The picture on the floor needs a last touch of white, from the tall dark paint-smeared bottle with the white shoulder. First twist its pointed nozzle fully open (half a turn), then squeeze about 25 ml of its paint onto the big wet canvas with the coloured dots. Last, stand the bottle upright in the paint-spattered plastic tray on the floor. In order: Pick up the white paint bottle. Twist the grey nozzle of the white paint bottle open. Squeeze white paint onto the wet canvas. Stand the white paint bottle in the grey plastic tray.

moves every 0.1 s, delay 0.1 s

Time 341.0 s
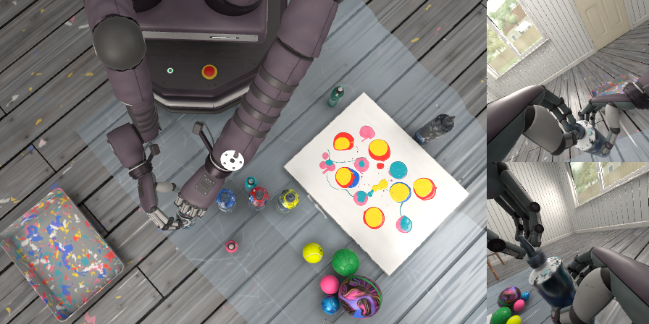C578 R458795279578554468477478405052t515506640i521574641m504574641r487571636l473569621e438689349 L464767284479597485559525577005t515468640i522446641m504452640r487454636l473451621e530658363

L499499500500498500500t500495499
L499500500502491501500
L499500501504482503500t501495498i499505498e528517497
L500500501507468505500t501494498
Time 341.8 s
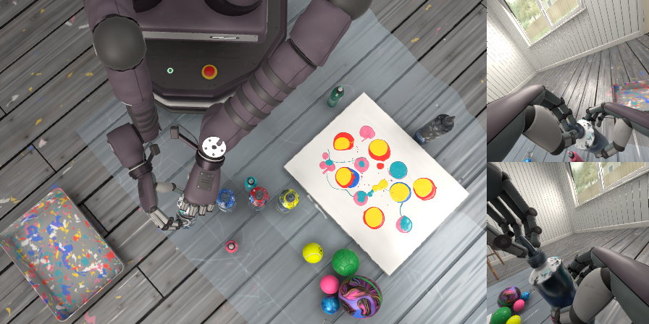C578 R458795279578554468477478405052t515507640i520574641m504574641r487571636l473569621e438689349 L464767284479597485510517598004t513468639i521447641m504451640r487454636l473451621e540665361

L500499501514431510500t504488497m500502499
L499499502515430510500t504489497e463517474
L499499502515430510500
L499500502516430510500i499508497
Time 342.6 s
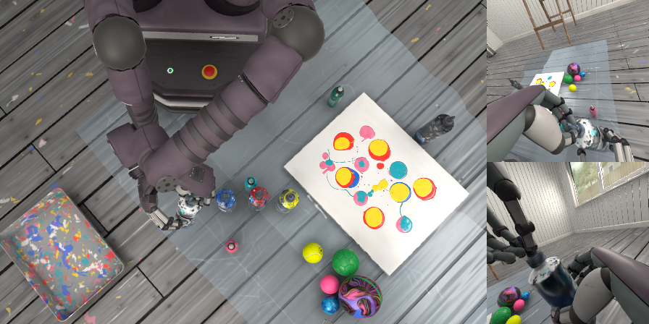C578 R458795279578554468477478405052t515507640i520574641m504574641r487571636l473569621e438689349 L464767284478596484402479503003t514467639i521447641m504452639r487454636l473451621e518679345

L499499501515431511500
L500499501515431511500
L500499501516431511500
L500499501515436511500
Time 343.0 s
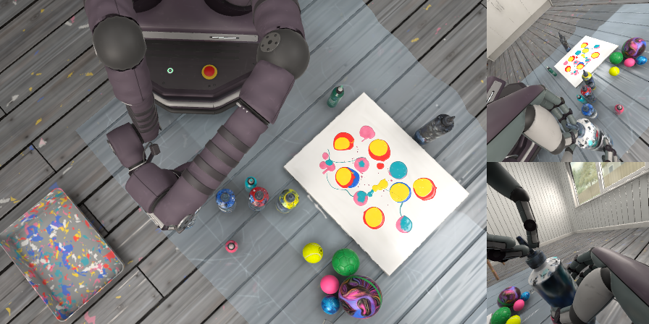C578 R458795279578554468477478405052t514506640i521574641m504574641r487571636l473569621e438689349 L464767284479596483425473439003t514467640i521447641m504452639r487454636l473451621e515687342

L500499500512446509500t505489497
L500499500509460507500
hold
hold
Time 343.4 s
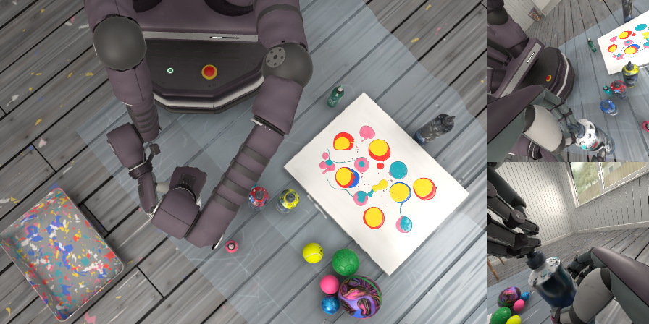C578 R458795279578554468477478405052t514506640i521574641m504574641r487571636l473569621e438689349 L464767284480597484477479405003t514467639i522447641m504452639r487454636l473451621e519696339

L500499501501497501500
hold
hold
hold
hold
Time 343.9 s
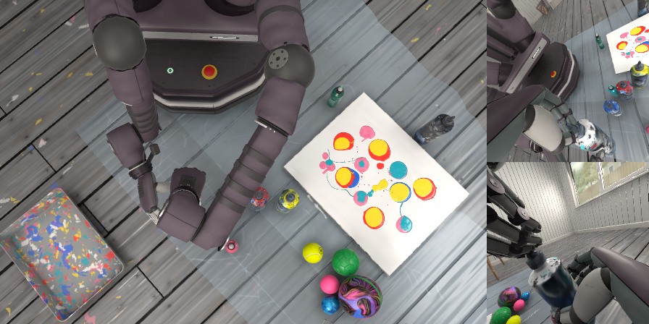C578 R458795279578554468477478405052t514506640i521574641m504574641r487571636l473569621e438689349 L464767284479597484479480404003t514467639i522447641m504452639r487454636l473451621e519696339

hold
R499498500
hold
Lt506490497i498509497
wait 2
Rt502520498i500488498m500491497 Lt503494499i500505498m500501500
Rt503518498i500489498r501497500 Lt500499500i501500500m500501500
Rm500492497 Lt500502500i500498500m500498500r500498500l500498500
Rt502518498 Lt500504500i500496500m500495500r500495500l500495500
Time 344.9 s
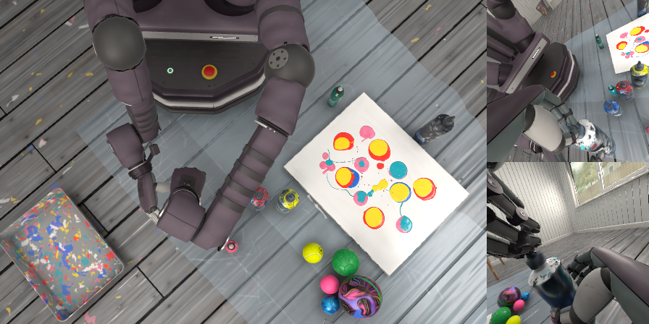C578 R457795279578554468477478405053t514506640i521573641m504574641r488571636l473569621e438689349 L464767284479597484479480404005t514469640i522446641m504452640r487453636l473451621e519696339

Rt502517498i499490498 Lt500509499i500491499m500488500r500486500l500486500
Lt501513499i500490499m500486500r501489499
R500498501 Lt501509500i499494500m500490501r500490500
Lt501503501r500493500l500494500
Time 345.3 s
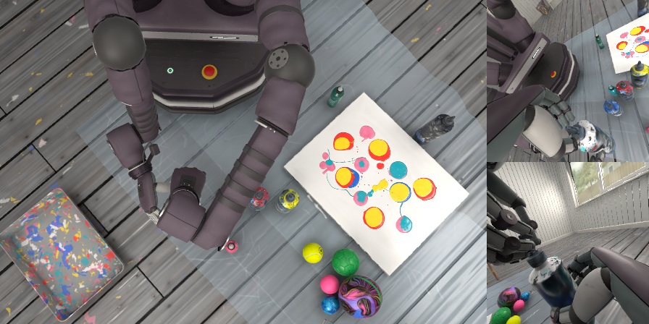C578 R457795279578554468477478405053t516506640i520574641m504574641r488570636l473569621e438689349 L464767284479597484479480404030t515481639i521436640m504437640r488440635l473437621e519696339

hold
Lt500499500
Rt499516498m501493498
hold
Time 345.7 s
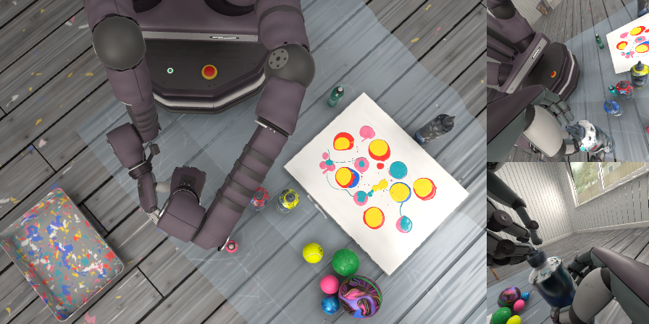C578 R458795279578554468477478405053t516506640i520574641m504574641r488570636l473569621e438689349 L464767284479597484479480404030t515481640i521436641m504436641r488435636l472433621e519696339

L501496501
L502491502
L504481504499500500500
L508468506498500500500
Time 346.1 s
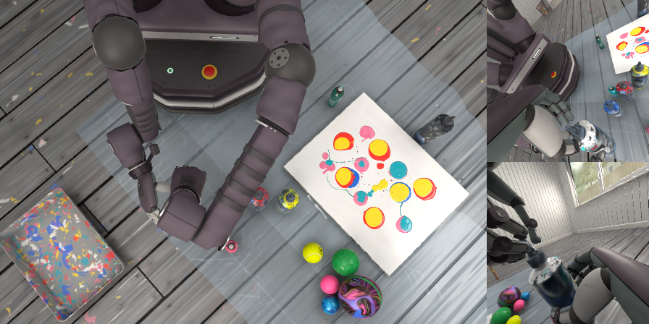C578 R458795279578554468477478405053t515506640i520574641m504574641r488570636l473569621e438689349 L464765284479596484479480404030t515481640i521436641m504436641r488435636l472433621e520695340

R501497502501500499500 L515457509497500499500
R504493505503501499500 L523448513494501498500e526466517
R510488511506502497500 L529443516492502496500
R518480519510503495500 L534440518490503495500
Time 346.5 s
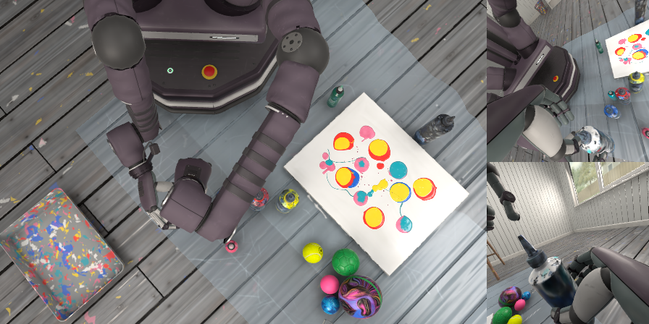C578 R459793280578554469476481405053t515506640i520574641m504574641r488570636l473569621e438686350 L471751287481596479478475406030t515481640i521436641m504436641r488435636l472433621e527685345

R526473527514504493500e507462521 L537439520489503495500
R533467534518504491500e506452528 L539438520488503495500
R538462538520505490500 L539438520487503495500
R540460541522505489500 L539439520487503495500
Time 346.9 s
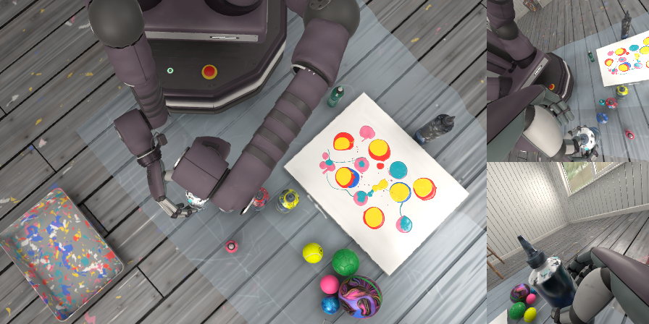C578 R468784290582551475470500405053t515506640i520574641m504574641r488571636l473569621e440673357 L483731293485593467473464411030t515481640i521436641m504436641r488435636l472433621e538669357

R541461542522506489500 L538439520488503495500
R543464542523506489500 L538439521488503494500
R547469541523506489500e498462536 L538440520488503494500
R551476539523505489500e502471532 L537442520488503494500
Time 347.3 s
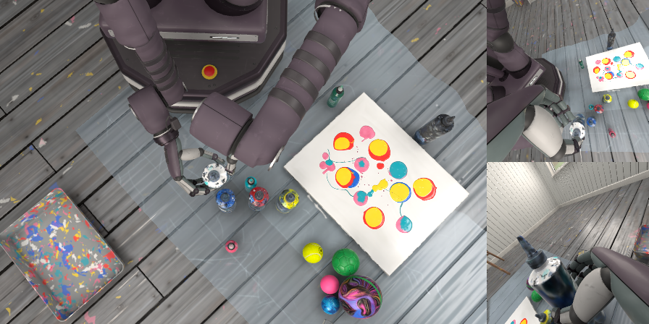C578 R480774301586547480466524409053t514506640i520574641m504574641r488571636l473569621e438660367 L494714298488589456469454417030t515481640i521436641m504436641r488435636l472433621e543658369

R555483537523505489500e506480527 L533449517490503495500
R558489535523505489500e509488521 L526459514492502496500
R560493535523506489500 L517472510495501497500
R562496534523506489500
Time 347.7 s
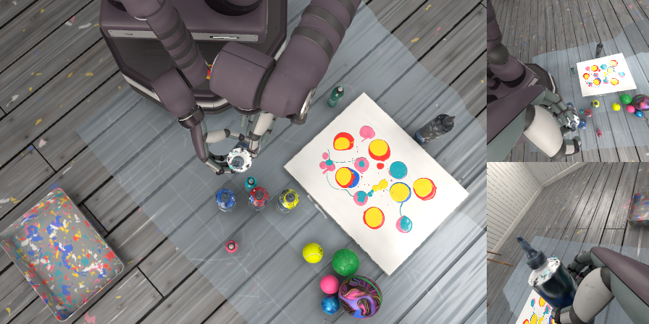C578 R500768315591540486465553423053t514506640i520574641m504574641r488571636l473569621e441652377 L505697302491584446464447424030t515481640i521436641m504436641r488435636l472433621e545646388

R562497535523506489500 L503493503
R563497534523506489500
R562497534523505489500t503516498i500490498r500497499
R563497534523505488500
